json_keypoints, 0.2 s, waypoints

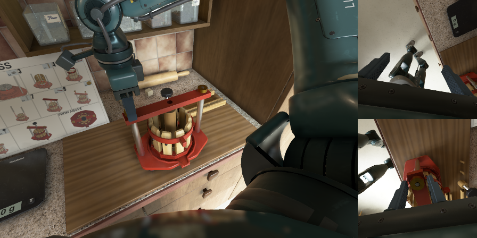R 405 -141 1144, 0 0 -100, 98 -22 0, 40. L 282 281 1244, 0 0 -100, 65 -76 0, 110. Base. Head -38 45. Camera 94 -50 1410, 56 -44 -70, -61 -79 0
{"right": {"points": [404.7, -141.2, 1264.4, 375.9, -134.3, 1144.3, 434.7, -147.3, 1144.5]}, "left": {"points": [282.1, 280.8, 1364.2, 324.1, 231.4, 1244.1, 239.9, 330.5, 1244.3]}, "base": [0.0, 0.0, 0.000], "head": [-0.661, 0.779]}

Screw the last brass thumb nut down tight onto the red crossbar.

{"right": {"points": [403.9, -140.9, 1264.4, 375.2, -143.4, 1144.1, 435.3, -138.1, 1144.8]}, "left": {"points": [282.1, 280.7, 1364.2, 324.0, 231.3, 1244.1, 239.9, 330.4, 1244.4]}}
